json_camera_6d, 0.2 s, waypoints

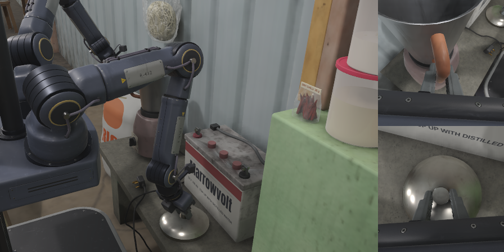R -16 277 1134, 26 66 70, 75 31 -58, 29. L -237 -157 1482, 61 79 3, -47 40 -79, 15. Camera 806, 3 -89 -45
{"right": {"position": [-0.016, 0.277, 1.134], "rotation": [0.601, -0.682, 0.417, 0.755, 0.312, -0.577], "gripper": 0.029}, "left": {"position": [-0.237, -0.157, 1.482], "rotation": [0.637, -0.462, -0.617, -0.475, 0.395, -0.786], "gripper": 0.015}}

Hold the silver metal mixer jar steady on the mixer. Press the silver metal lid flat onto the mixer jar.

{"right": {"position": [-0.016, 0.263, 1.126], "rotation": [0.601, -0.682, 0.417, 0.755, 0.312, -0.577], "gripper": 0.000}, "left": {"position": [-0.237, -0.157, 1.481], "rotation": [0.635, -0.464, -0.617, -0.476, 0.394, -0.786], "gripper": 0.000}}
